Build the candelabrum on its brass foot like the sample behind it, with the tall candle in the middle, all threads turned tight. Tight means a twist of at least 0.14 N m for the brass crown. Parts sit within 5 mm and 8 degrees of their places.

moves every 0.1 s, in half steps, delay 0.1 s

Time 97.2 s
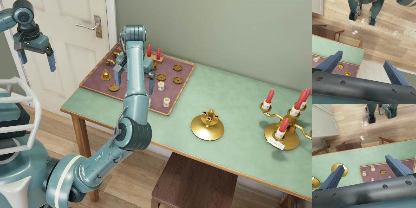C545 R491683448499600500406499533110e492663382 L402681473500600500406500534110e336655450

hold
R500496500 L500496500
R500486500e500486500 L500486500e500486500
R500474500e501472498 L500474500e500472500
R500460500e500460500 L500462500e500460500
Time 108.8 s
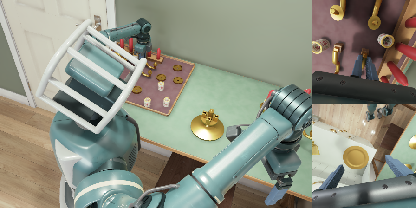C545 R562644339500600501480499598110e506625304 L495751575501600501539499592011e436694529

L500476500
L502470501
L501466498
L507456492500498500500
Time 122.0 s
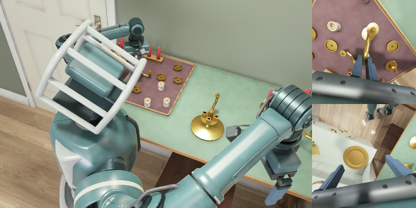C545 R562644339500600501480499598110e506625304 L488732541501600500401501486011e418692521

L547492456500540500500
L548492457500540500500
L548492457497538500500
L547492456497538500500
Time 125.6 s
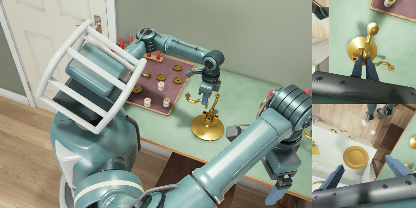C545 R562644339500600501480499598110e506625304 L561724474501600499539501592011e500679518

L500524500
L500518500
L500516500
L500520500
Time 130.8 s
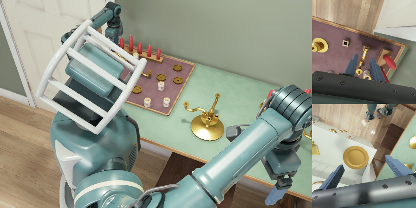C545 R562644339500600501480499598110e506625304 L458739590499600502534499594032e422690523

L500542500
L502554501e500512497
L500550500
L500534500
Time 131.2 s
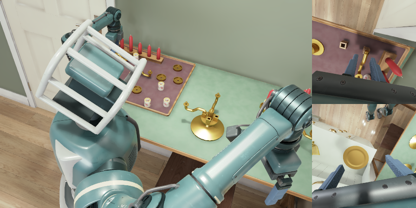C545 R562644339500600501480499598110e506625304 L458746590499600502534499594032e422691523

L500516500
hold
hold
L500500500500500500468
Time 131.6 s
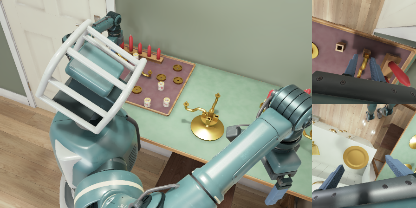C545 R562644339500600501480499598110e506625304 L458751590499600502534499594032e422692523

hold
hold
hold
hold
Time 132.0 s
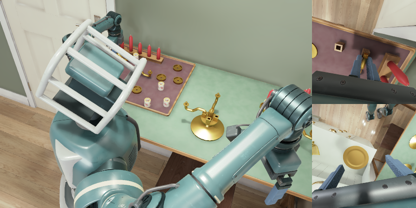C545 R562644339500600501480499598110e506625304 L459751591500600502534498594015e422691524

hold
hold
L498498493497498500500
L498494493497498497500
L498484493
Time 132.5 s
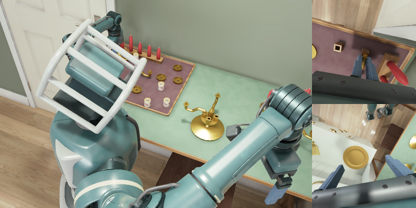C545 R562644339500600501480499598110e506625304 L459751591500600503535498594011e422692523

L497474492
L498464493497498500500
L499458492
L511448481
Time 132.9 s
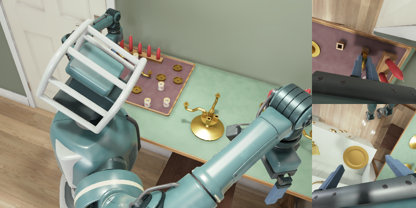C545 R562644339500600501480499598110e506625304 L458746591501600502535498594011e422691523

L529442467
L552450447
L569464430
L577476421e498508499
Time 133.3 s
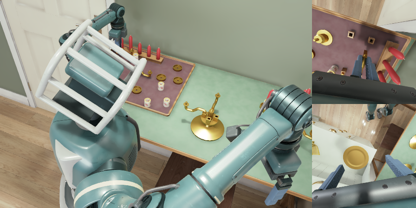C545 R562644339500600501480499598110e506625304 L466736582501600501534499594011e420690522

L578480417498502499500
L581482417
L581484417
L581484417
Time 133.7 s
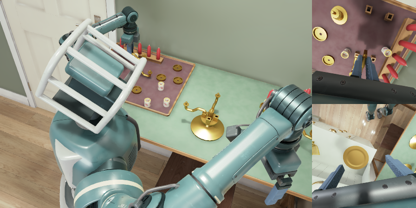C545 R562644339500600501480499598110e506624304 L480733568501600501535499594011e420691522

L582484415498502499500
L581484417
L581484417
L580482418
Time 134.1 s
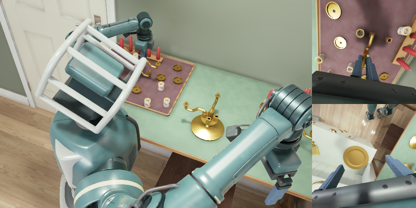C545 R562644339500600501480499598110e506624304 L497729550501600501536499593011e426689526

L581482417
L581482417500502500500
L578484417
L578484417498502499500
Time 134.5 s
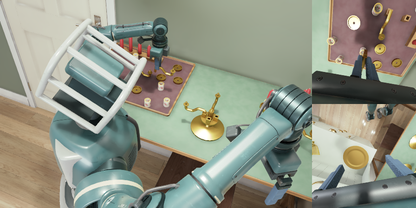C545 R562644339500600501480499598110e506624304 L514726533501600501536499593011e440687530

L580484418
L580482418
L580482418e596480494
L580482418500502500500
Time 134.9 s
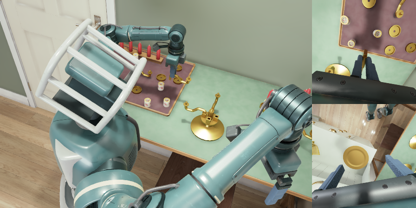C545 R562644339500600501480499598110e506624304 L531723516501600500537500593011e458684532

L580482418
L579484415
L579484415
L580484418498502499500e592478458
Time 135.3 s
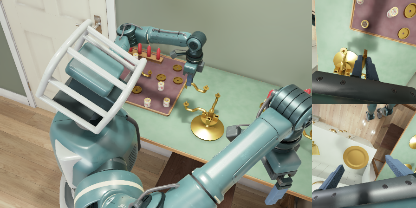C545 R562644339500600501480499598110e506625304 L549719496500600500538500593011e480680528

L580484418
L580484418
L578490417
L573502423
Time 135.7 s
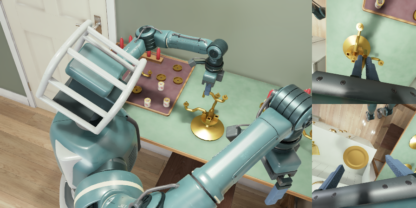C545 R562644339500600501480499598110e506625304 L566716479500600500538500592011e500676518

L565512432500502497500
L545522454
L523526477
L508518494
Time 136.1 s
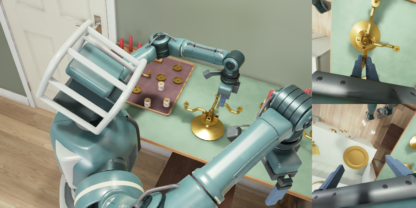C545 R562644338500600501480499598110e506625304 L578719467500600500539500592011e513676506

hold
hold
hold
L496510502498500496500e491498511
L496522502497500492500
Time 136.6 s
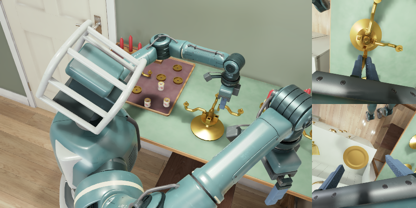C545 R562644339500600501480499598110e506625304 L579721467501600500539500592011e514677506

L497530500494500489500
L500532500494500489500
L500530500
L500524500
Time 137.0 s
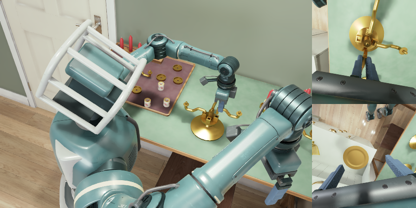C545 R562644339500600501480499598110e506625304 L578726467507600496539500592011e511680510

L500524500
L500526500
L499532502
L497538503
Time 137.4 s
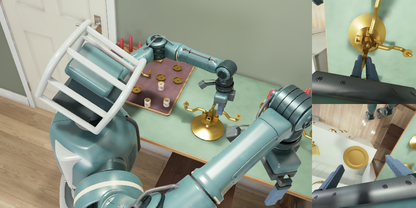C545 R562644338500600501480499598110e506625304 L578729467509600496539500592011e510681510

L498540506
hold
hold
hold
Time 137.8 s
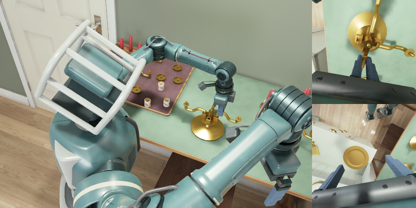C545 R562644338500600501480499598110e506625304 L579732466510599496539500592012e510683510

L493504505
L493488505
L495462503
L495440503
